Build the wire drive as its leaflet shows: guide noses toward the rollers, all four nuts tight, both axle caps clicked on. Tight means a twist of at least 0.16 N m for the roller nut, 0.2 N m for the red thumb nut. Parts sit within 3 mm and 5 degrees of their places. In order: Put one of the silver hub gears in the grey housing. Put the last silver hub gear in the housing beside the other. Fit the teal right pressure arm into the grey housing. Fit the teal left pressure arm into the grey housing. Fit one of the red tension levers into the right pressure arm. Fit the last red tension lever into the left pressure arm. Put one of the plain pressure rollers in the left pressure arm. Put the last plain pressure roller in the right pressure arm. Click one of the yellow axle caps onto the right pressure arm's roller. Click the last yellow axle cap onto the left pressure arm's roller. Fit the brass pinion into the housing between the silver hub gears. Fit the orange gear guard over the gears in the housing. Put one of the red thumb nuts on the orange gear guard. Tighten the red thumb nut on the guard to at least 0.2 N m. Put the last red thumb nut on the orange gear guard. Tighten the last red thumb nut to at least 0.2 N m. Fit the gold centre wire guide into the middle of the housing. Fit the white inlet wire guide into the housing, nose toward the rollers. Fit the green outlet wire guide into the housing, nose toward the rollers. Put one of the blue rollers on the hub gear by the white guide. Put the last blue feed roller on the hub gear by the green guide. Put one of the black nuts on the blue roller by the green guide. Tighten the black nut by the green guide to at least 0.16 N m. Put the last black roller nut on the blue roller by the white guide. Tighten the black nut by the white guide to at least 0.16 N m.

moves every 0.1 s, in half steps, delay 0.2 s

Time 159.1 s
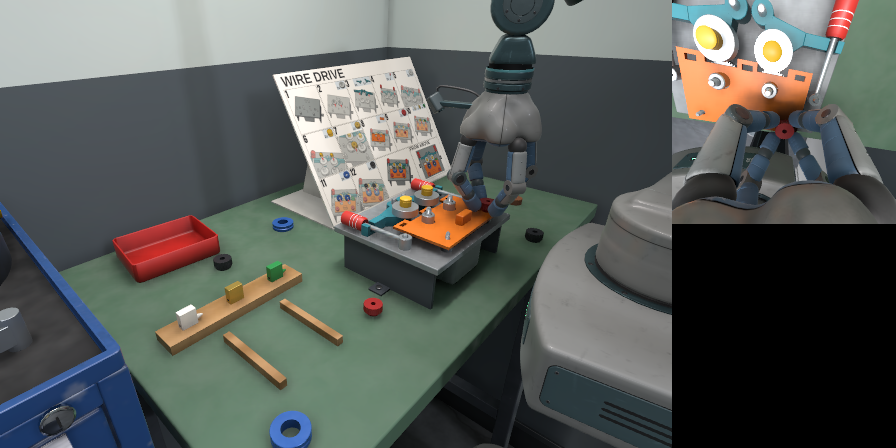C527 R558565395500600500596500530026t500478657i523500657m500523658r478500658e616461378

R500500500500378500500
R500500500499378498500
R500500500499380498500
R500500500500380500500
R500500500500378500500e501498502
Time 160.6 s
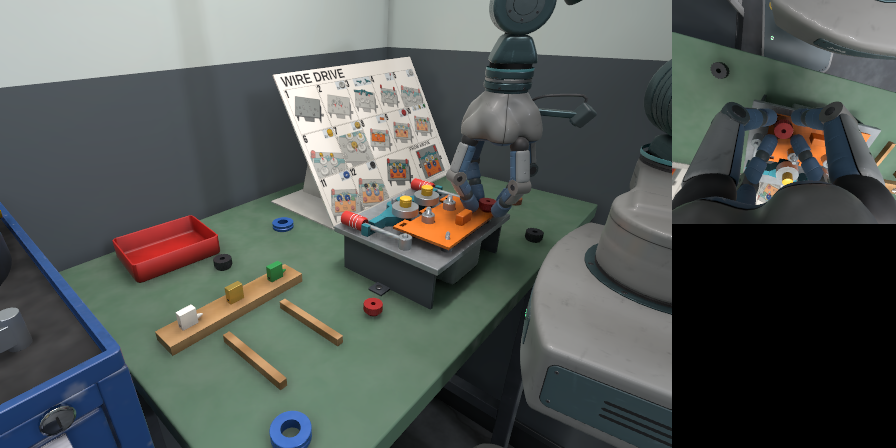C527 R558565395500600500408500461034t500474657i526500657m500526657r473500658e617460382

R500500500501380502500
R502500499501380502500e500500494
R498500501500378500500
R498500501500378500500
R500500500500378500500e502500499
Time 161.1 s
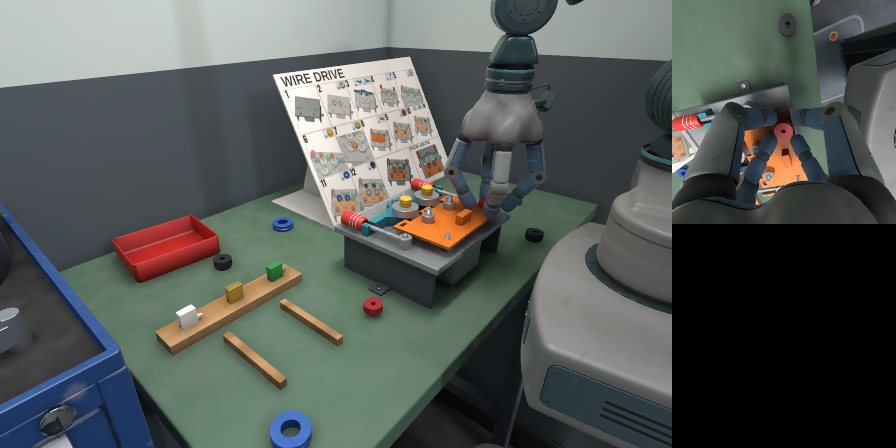C527 R558565395500600500491500400034t500474657i526500657m500526657r473500658e617460382

R500500500501382502500
R500498497501398502500
R500500500500422500500t500505500i496500500m500495500r505500500
R498500501500456500500
R500500500500482500500t500505500i496500500m500495500r505500500
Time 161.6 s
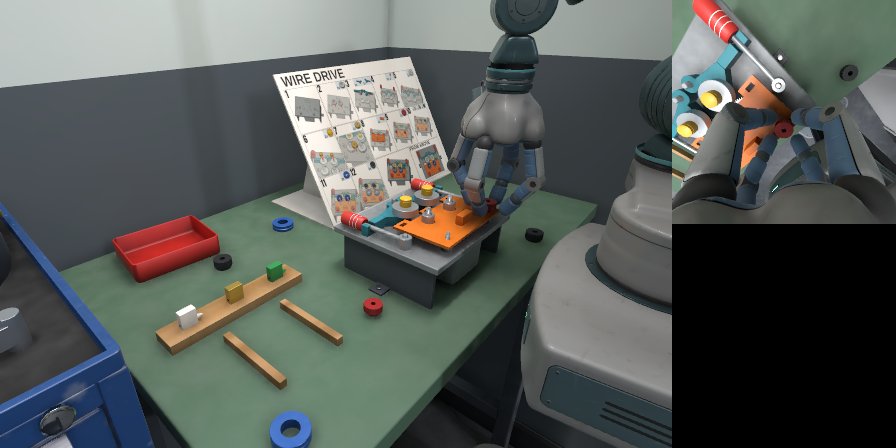C527 R558565395500600500579500439033t500474658i526500657m500526657r473500658e617460383

Rt500505500i496500500m500495500r505500500
R500500500500506500500t500503500i496500500m500495500r505500500
R500500500500526500500t500500499i499500501m500500499r506500500
R500500500500552500500t500511494i485500493m500484492r516500492e498498491
R500500500500582500500t500522487i470500481m500469480r530500480
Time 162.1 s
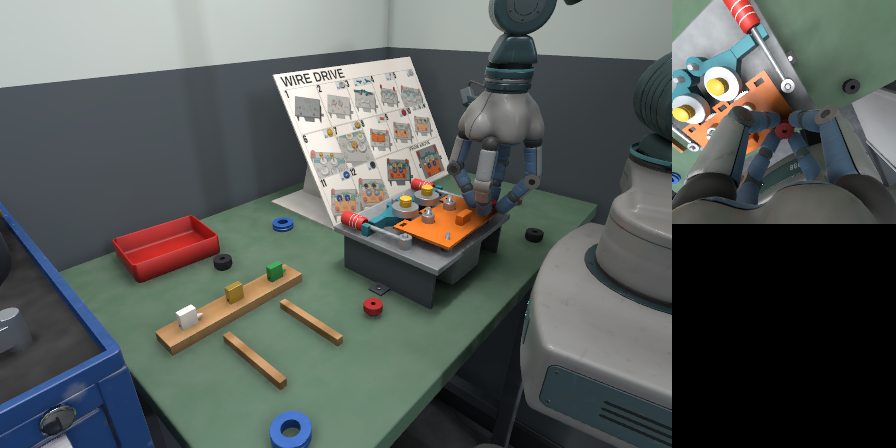C527 R558565395500600500585500447023t500479658i522500658m500521658r480500658e617460383

R500500500500606500500t500529482i459500469m500458469r540500468
R501500502500618500500i460500470m500460470r539500470
R502498499500622500500i461500471
R502498499500622500500t500527484e498502486
R502498499499622498500m500461471
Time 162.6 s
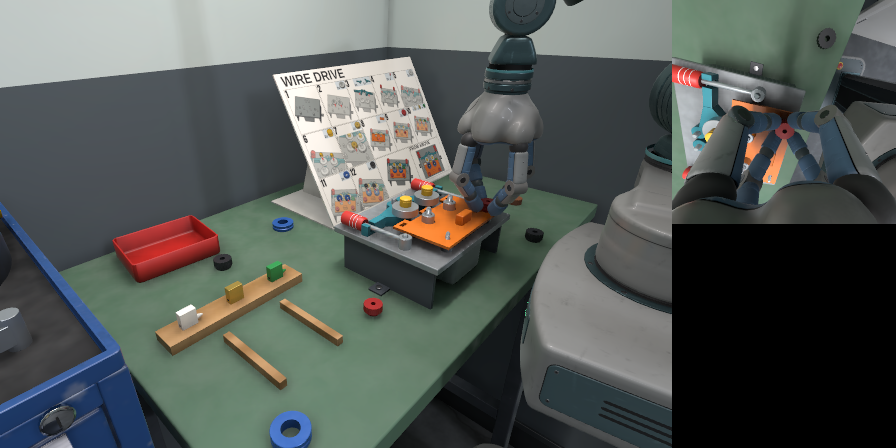C527 R557565395499600500507500400019t500482656i520500657m500519657r482500657e616460381

R502498499500622500500
R502498499500620500500
R500498497500620500500
R500498497500622500500
R500498497500622500500
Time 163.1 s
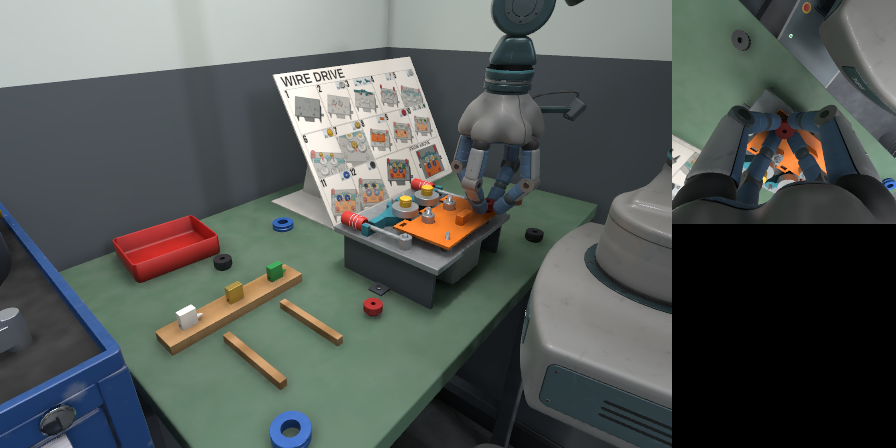C527 R558565395500600501421500439019t500482656i520500657m500519657r482500657e616460379

R500498497498620501500
R499498498498620501500e501500504
R499498498498620501500
R499498498500620500500e501498507
R497498497500622500500
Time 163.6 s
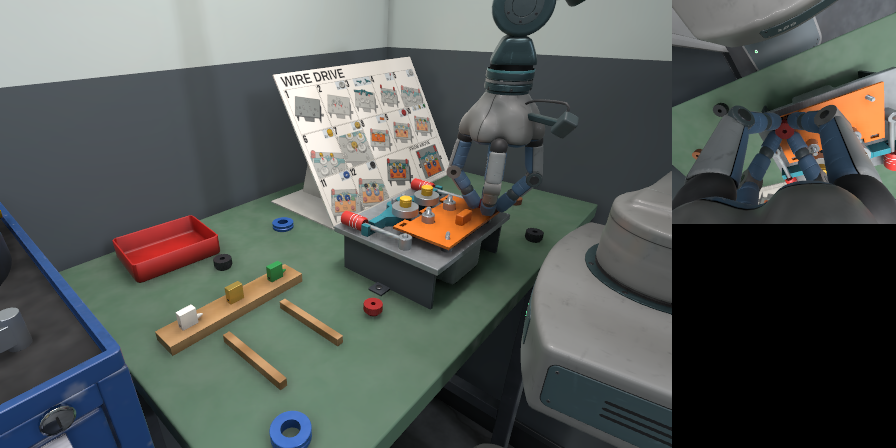C527 R558565395500600500409500542019t500482656i520500657m500519657r482500657e616460378

R497498500498622501500
R497498500498622501500e502500499
R497498500500622500500
R497498500500620500500e503500503
R497498500501620502500
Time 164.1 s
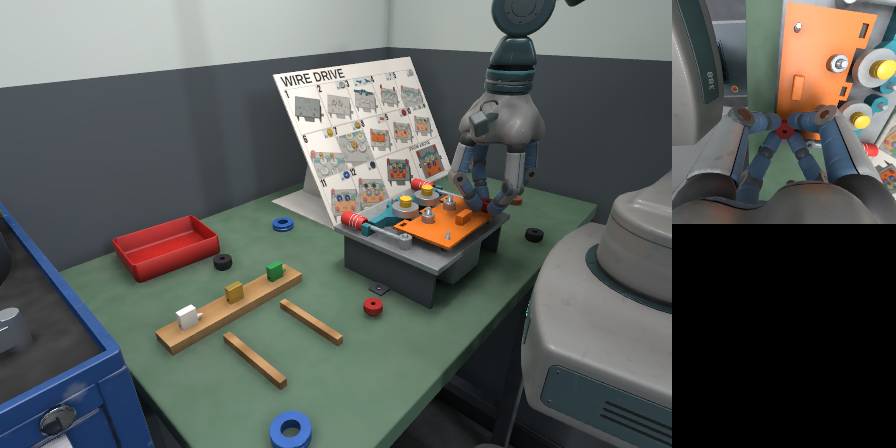C527 R558565395501600500506500600019t500482656i520500657m500519657r482500657e615460378

R498498501501622502500
R498498501500622500500e502500499
R498498501500618500500
R498498501500602500500
R498498501501580502500
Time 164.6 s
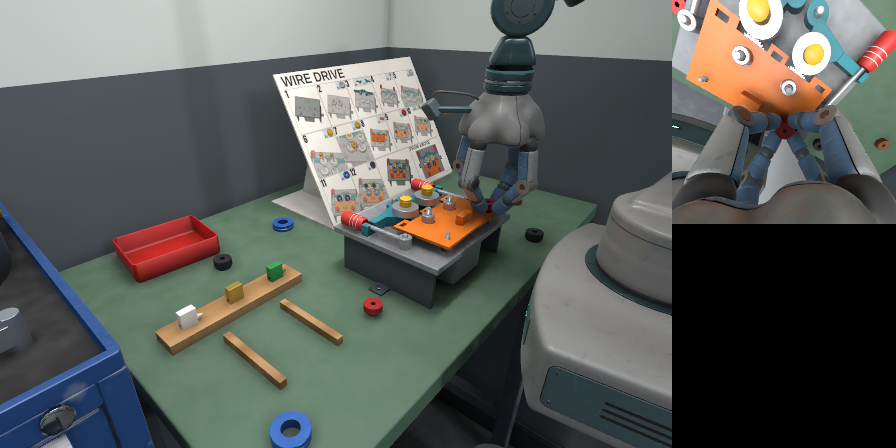C527 R558565395500600500586500551019t500482656i520500657m500519657r482500657e616461378

R498498501501546502500
R500498500500518500500t500526484i461500470m501461471r539500470
hold
hold
hold
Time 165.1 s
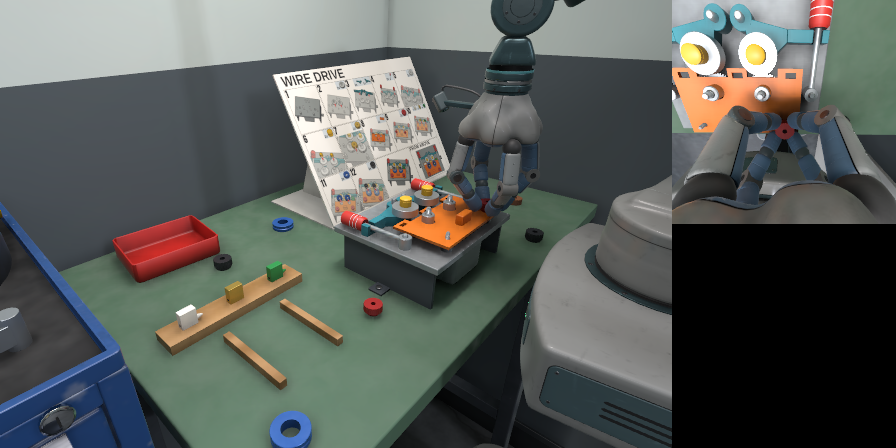C527 R558565395500600500600500505019t500482656i520500657m500519657r482500657e615461377

hold
R500496503
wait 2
Rt500514493i478500488m501478488r522500487
R498496501500496500500t500499500i501500500m500501500r501500500
R498496501500476500500t500498500i502500500m500502500r498500500
R500498500501450502500t500496500i504500500m500504500r496500500
R501498502501418502500t500496499i504500499m500503499r497500499
R501500502500394500500t500497500i503500500
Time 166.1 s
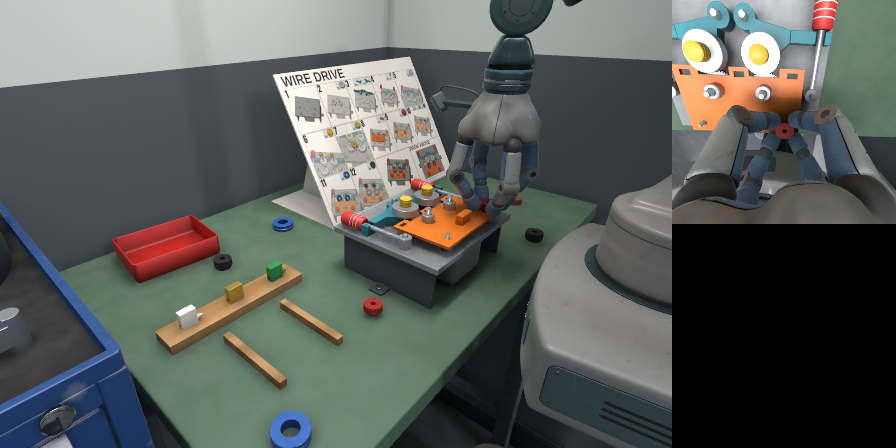C527 R557565395500600500599500517024t500480657i522500657m500522657r479500658e616461378

R500500500499382498500t500498500r496500500
R500500500500378500500m500501500r497500500
R502500499500378500500t500498501m500501501e498498504
R500500500500378500500i501500501m500501501
R500500500500380500500m500501501r499500500
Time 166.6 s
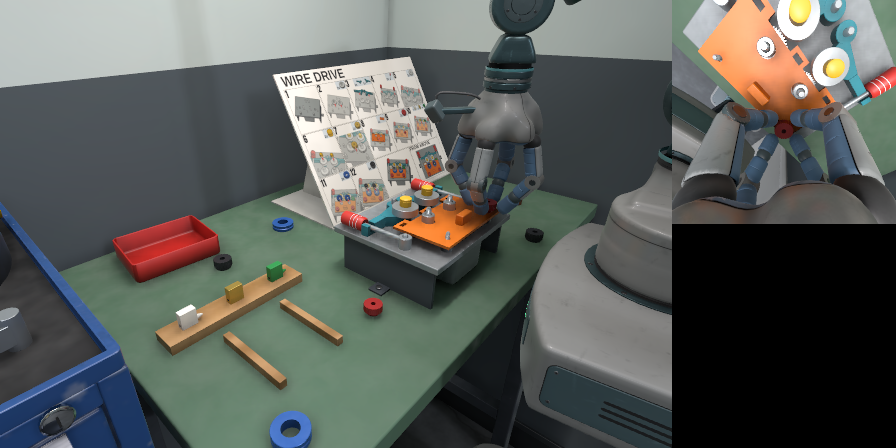C527 R558564395500600500551500586030t500476656i525500657m500525657r475500657e616460380

R500502500500380500500t500499500m500501500
R500500500500378500500t500499500
R499500498502378499500
R500500500502378499500e499500498
R498500501500380500500
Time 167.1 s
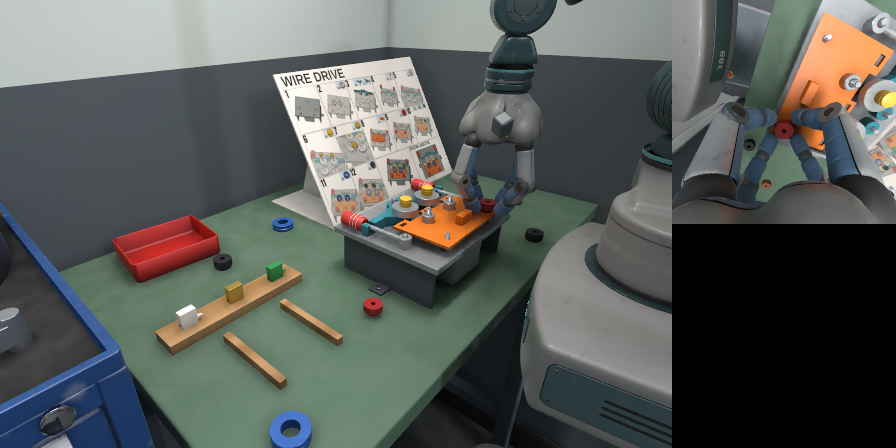C527 R558565395500600500447500585033t500474657i526500658m500526657r474500657e617460382

R502498499500380500500e499500496
R498500501500378500500
R500500500500378500500
R500500500500380500500e500502497
R500500500500380500500
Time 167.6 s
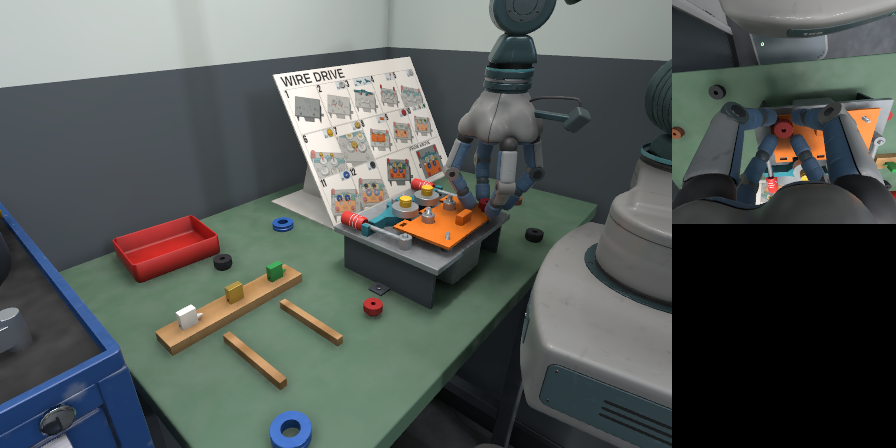C527 R558565395500600500402500482034t500474657i526500658m500526657r474500657e617460383

R502500499500378500500e499500496
R498500501500378500500
R500500500501380502500
R500500500501380502500e500500497
R500500500500378500500
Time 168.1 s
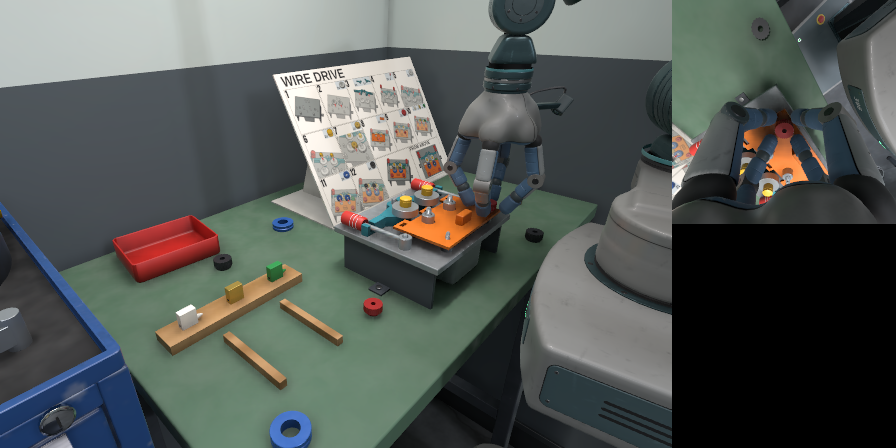C527 R558565395500600499460499408034t500474657i526500658m500526657r474500657e616460382

R500498497500378500500
R498500501500382500500e501500502
R498500501501398502500
R502500499501420502500t500504500i494500500m500496500r505500500
R500500500500454500500
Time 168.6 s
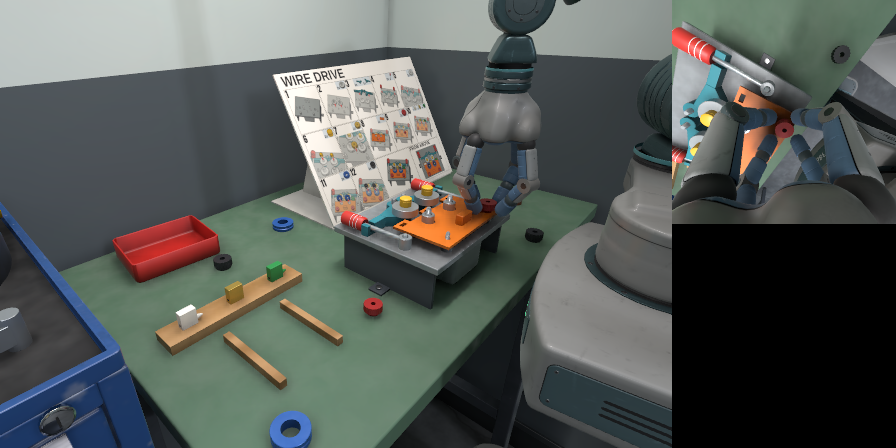C527 R557565395500600499569499428034t500474657i526500658m500526657r474500657e617460383

Rt500504500i494500500m500496500r505500500
Rt500505500i494500500m500495500r505500500
R500500500500504500500i499500499r505500500
R500500500500524500500t500505500m500498500r501500500
R500500500500550500500t500509495i482500491m500484492r516500492e498500491
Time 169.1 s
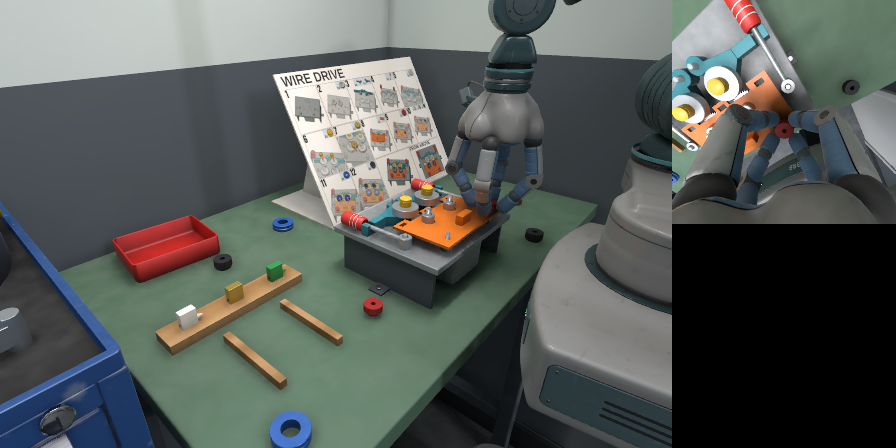C527 R558565395500600500587500450025t500478657i521500658m500522657r479500658e617460383

R500500500500582500500t500517490i468500482m500472483r528500483
R502500499500606500500t500521486i463500476m500465477r534500477
R500500500500616500500t500523485i461500473m500463474r537500474
R499498498500618500500t500525484i458500469m500460471r540500470
R499498498500620500500e498500486
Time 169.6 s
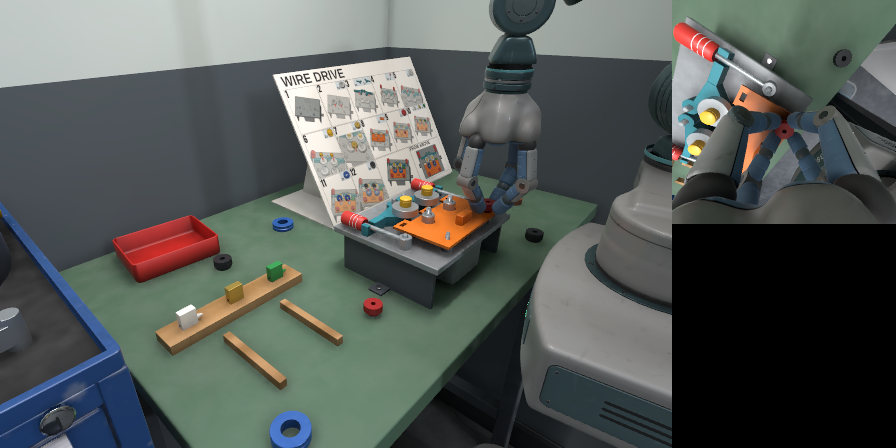C527 R558565395500600500539500408019t500482656i519500657m500520657r481500657e616460381

R499498498500620500500m500461471
R499498498500620500500
R499498498500618500500
R499498498500618500500
R499498498500618500500
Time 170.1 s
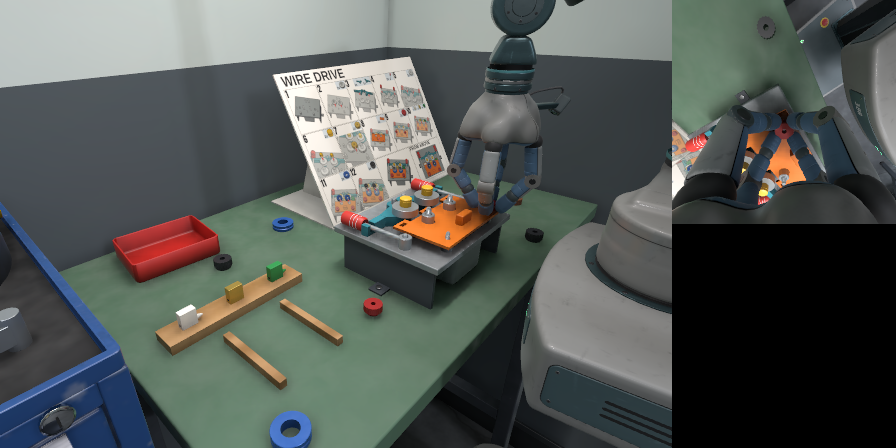C527 R558565395500600500447500415019t500482656i519500657m500519657r481500657e616460379

R497498500500620500500
R497498500500620500500
R497498500500620500500e502498506
R497498500500618500500
R498498501500618500500
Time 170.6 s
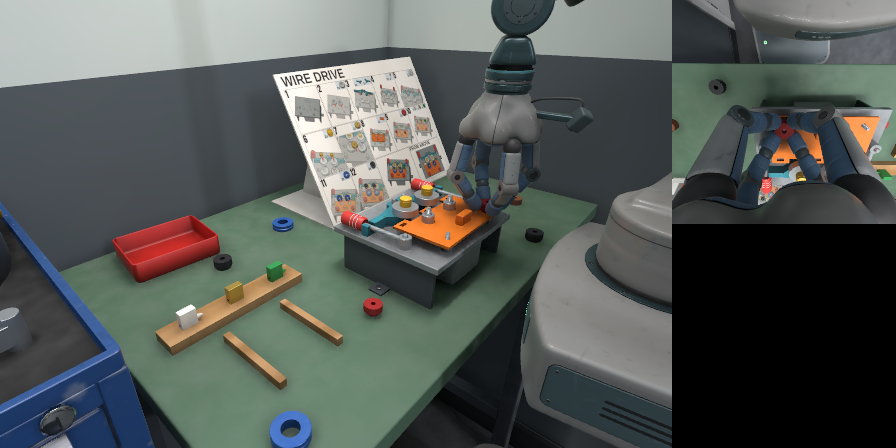C527 R558565395500600500400500506019t500482656i519500657m500519657r481500657e615461377

R498496501500620500500e501500502
R498498501500620500500
R498498501500620500500
R498496501501620502500e501500502
R498496501500620500500
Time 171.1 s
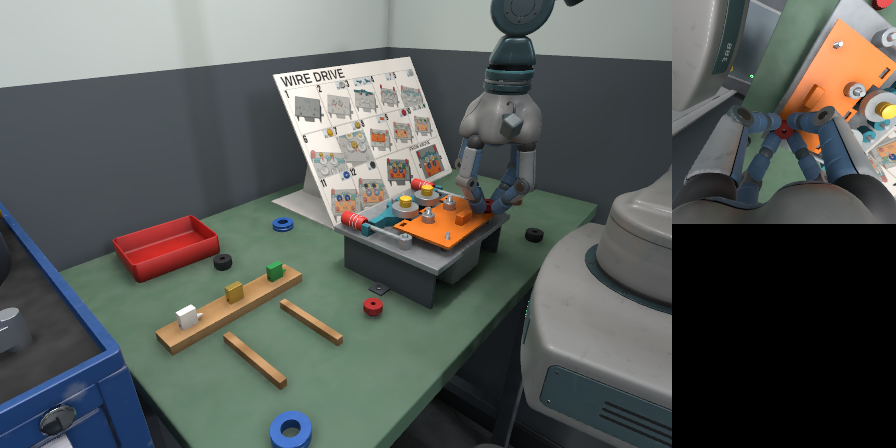C527 R558565395500600500466500594018t500482656i519500657m500519657r481500657e616460378

R498498501500620500500t500521487i463500474m500464474r537500473
R500498500500622500500t500524485i460500471m500461471r540500470e501500502
R500498500500622500500i460500470r540500469
R500498500500618500500
R500498500500604500500e503500500
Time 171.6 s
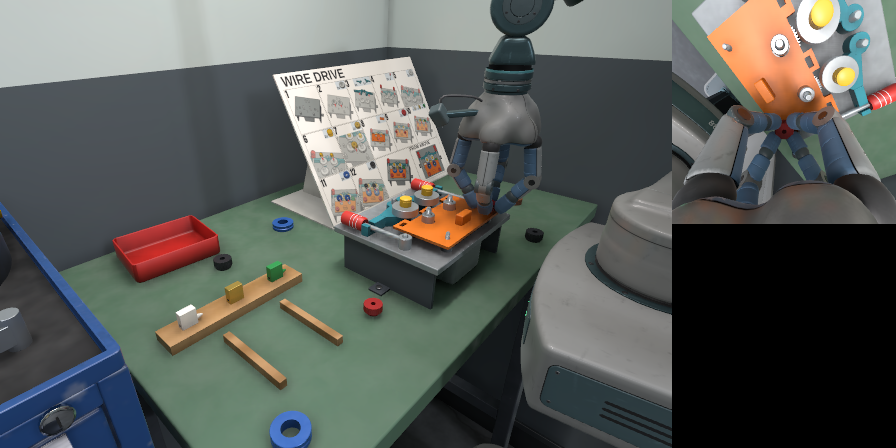C527 R558565395500600500557500582018t500482656i518500657m500519657r481500657e615460378

R500498500500584500500
R501498502500550500500
Rt500521487i462501471m500459469r541501469
R503498497500506500500i462501471m500458468r542501468
hold
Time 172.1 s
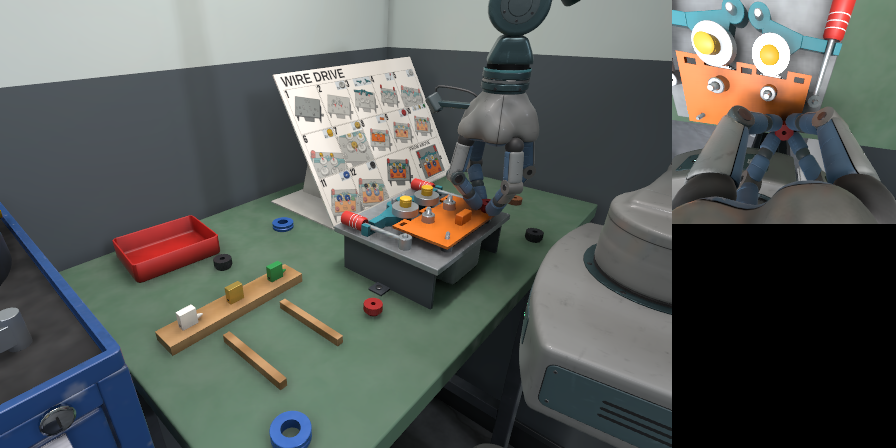C527 R557565395500600500598500519018t500484655i517500657m500521657r480500657e616461378

hold
Rt500511494i478501488m500477487r524501487
R503498497500498500500t500501500i499500500m500501500r499500500
R503498497500480500500t500498500i502500500m500502500r498500500
R502500499500458500500t500496500i503500499m500504500r496500500
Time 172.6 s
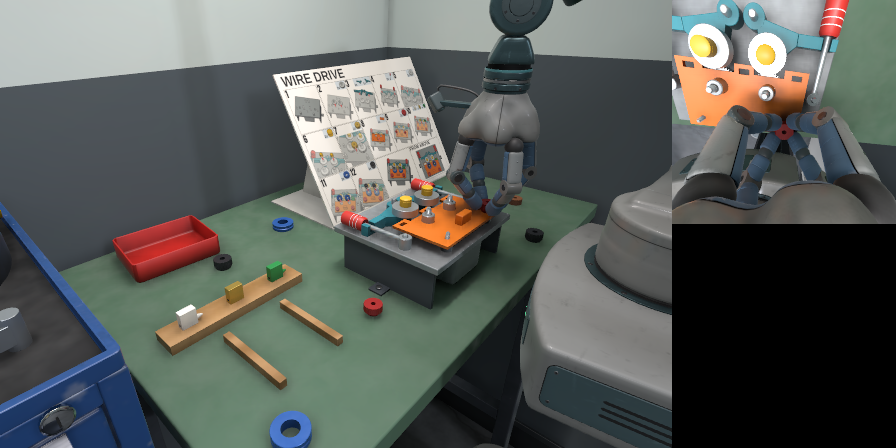C527 R557565395500600500599500517020t500482655i519500658m500521657r480500657e616461378

R503500500499430498500i503500499r497500500
R502500499499408498500i502500499
R500500500500396500500
R500500500500394500500t500499500i503500500m500501500r498500500
R500500500500396500500t500498501i503500500
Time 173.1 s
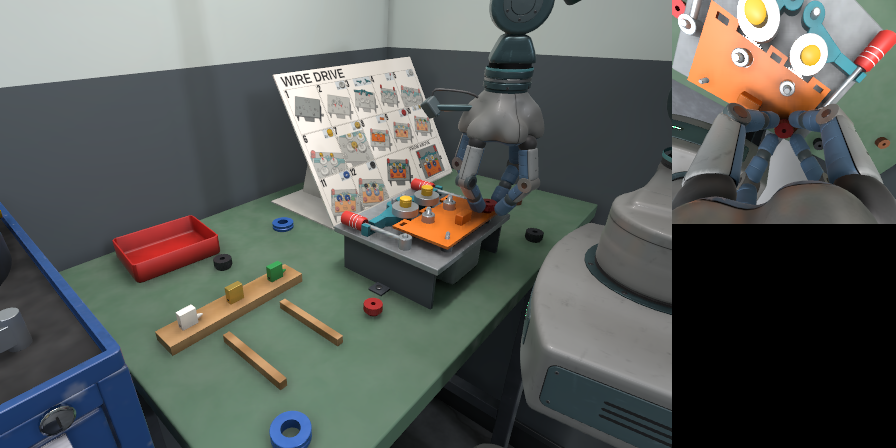C527 R558565395500600500568500573028t500478655i523500657m500525657r476500658e616460380

R500500500500396500500t500497501
R500500500500396500500t500497501i502500500m500501500
R500500500500396500500t500498501
R500500500500396500500t500498501
R500500500500398500500e496498495
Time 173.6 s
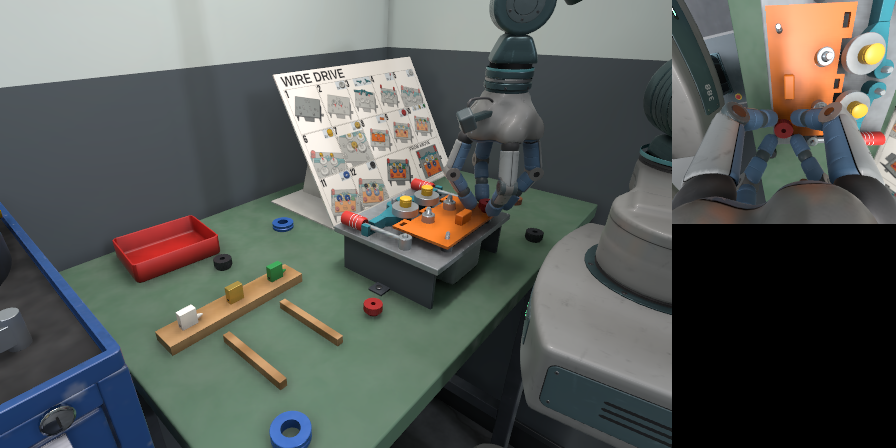C527 R558565395500600500491500600032t500475656i526500657m500526657r474500658e617460382

R500500500502412499500
R502500499502430499500t500504500i496500500m500495500r506500500
R498500501500460500500
Rt500504500
R499498498500498500500t500504500i496500500m500495500r506500499
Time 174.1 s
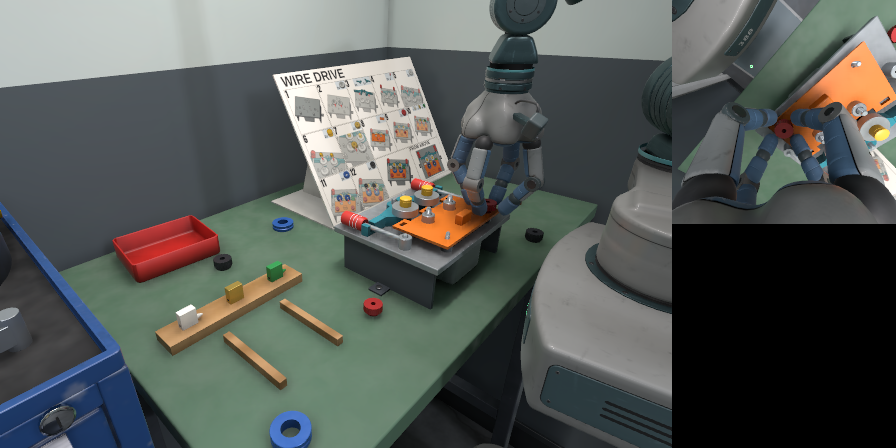C527 R558565395500600500424500565030t500476657i525500657m500524657r476500658e617460382

R499500498500504500500t500505500i496500500m500495500r501500499
R500500500500522500500t500499500i496500500m500498500
R500500500500546500500t500505497i493500497m500492496r510500496
R500500500500574500500t500516492i478500488m500477487r526500487
R500500500500594500500t500525486i467500477m500465476r537500476
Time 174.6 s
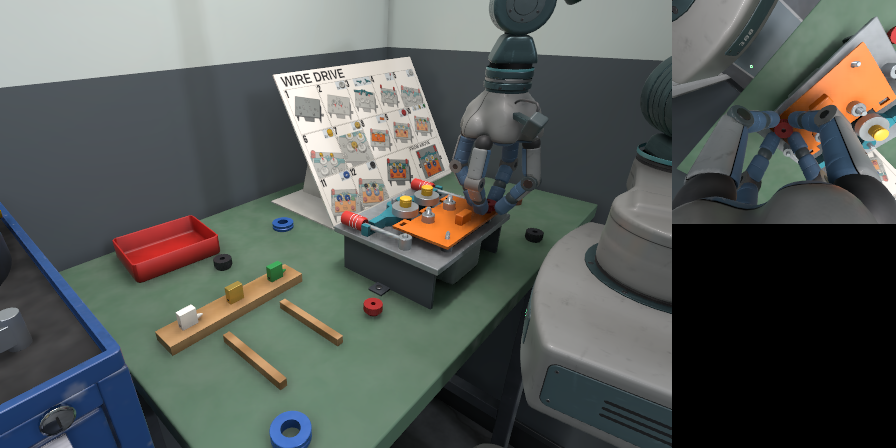C527 R558564395500600500429500571024t500478658i521500658m500521658r478500658e617460383

R500500500500606500500t500525485i464500475m500463474r539500473e498502486
R500500500500606500500t500525484i463500473m500462472r539500471
R499498498500592500500t500527483i462500472m500461471r540500470
R498498501500572500500t500525484
R500498500500544500500
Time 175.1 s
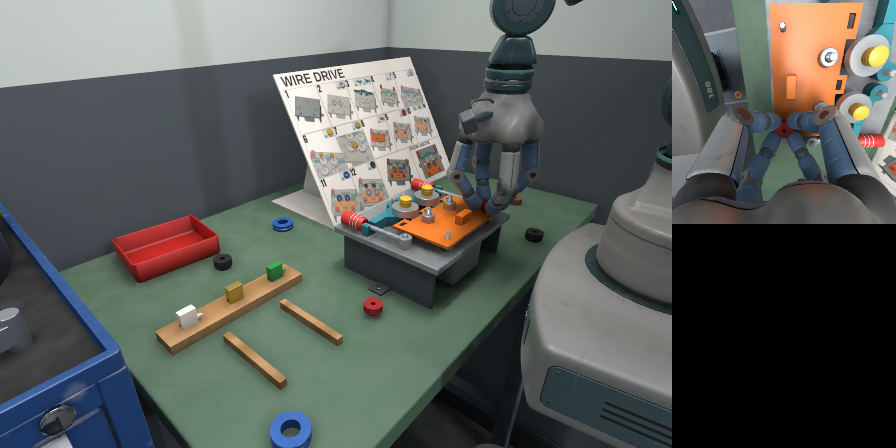C527 R558565395501600500511500599019t500481656i519500657m500519657r481500657e616460380

R497500500500520503500
Ri461500470m500461470
hold
R498498501500502500500
hold
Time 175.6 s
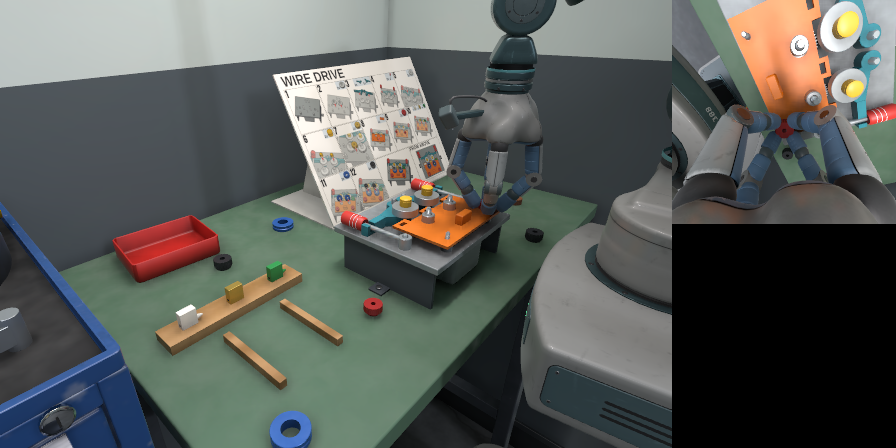C527 R558565395500600500530500595019t500481656i519500657m500519657r482500657e616460380

hold
R498498501500514500500
R497500500500532500500
R497500500500552500500
R498498501500564500500
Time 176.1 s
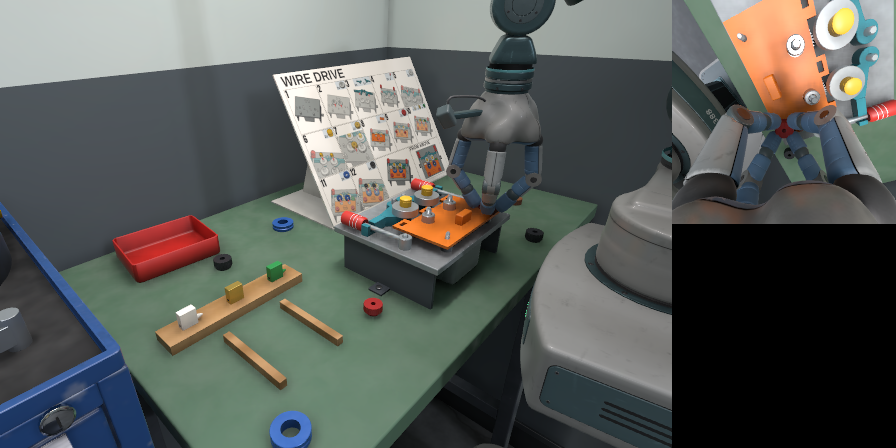C527 R558565395500600500537500593018t500481656i519500656m500519657r482500657e616460380

R500498500500562500500
R500498500500552500500
R498500501501532502500
Rt500524486i461500471m500459469
hold
